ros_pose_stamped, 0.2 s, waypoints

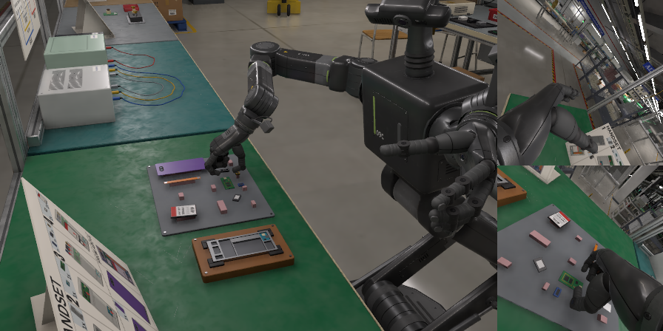R 483 -175 26, 0 0 -100, 100 1 0, 19, tips 16 23 106, 17 71 108, 6 43 74, -10 40 66, -22 39 60. L 417 495 381, 99 -6 -15, -4 -99 11, 96, tips 15 12 123, 21 -106 124, 4 -106 125, -13 -107 122, -28 -104 102. Base. Camera 752 903 665, -26 -84 -48, -96 30 0
right_pose: {position: {x: 0.4833, y: -0.1750, z: 0.0264}, orientation: {x: -0.705, y: -0.709, z: 0.001, w: 0.000}}
right_gripper: {position: 0.0191}
right_thumb: {thumb_x: 0.0163, thumb_y: 0.0232, thumb_z: 0.1064}
right_index: {index_x: 0.0167, index_y: 0.0712, index_z: 0.1078}
right_middle: {middle_x: 0.0061, middle_y: 0.0433, middle_z: 0.0744}
right_ring: {ring_x: -0.0098, ring_y: 0.0402, ring_z: 0.0660}
right_little: {little_x: -0.0217, little_y: 0.0393, little_z: 0.0595}
left_pose: {position: {x: 0.4169, y: 0.4951, z: 0.3808}, orientation: {x: 0.757, y: 0.021, z: 0.651, w: 0.056}}
left_gripper: {position: 0.0960}
left_thumb: {thumb_x: 0.0150, thumb_y: 0.0120, thumb_z: 0.1231}
left_index: {index_x: 0.0211, index_y: -0.1056, index_z: 0.1242}
left_middle: {middle_x: 0.0040, middle_y: -0.1062, middle_z: 0.1253}
left_ring: {ring_x: -0.0126, ring_y: -0.1069, ring_z: 0.1215}
left_little: {little_x: -0.0282, little_y: -0.1044, little_z: 0.1022}
base: {forward: 0.0000, left: 0.0000, turn_left: 0.000}

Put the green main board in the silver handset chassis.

right_pose: {position: {x: 0.4834, y: -0.1753, z: 0.0230}, orientation: {x: -0.705, y: -0.709, z: 0.001, w: 0.000}}
right_gripper: {position: 0.0196}
right_thumb: {thumb_x: 0.0163, thumb_y: 0.0226, thumb_z: 0.1066}
right_index: {index_x: 0.0164, index_y: 0.0718, index_z: 0.1079}
right_middle: {middle_x: 0.0061, middle_y: 0.0434, middle_z: 0.0747}
right_ring: {ring_x: -0.0098, ring_y: 0.0402, ring_z: 0.0662}
right_little: {little_x: -0.0212, little_y: 0.0393, little_z: 0.0589}
base: {forward: 0.0001, left: -0.0002, turn_left: 0.000}
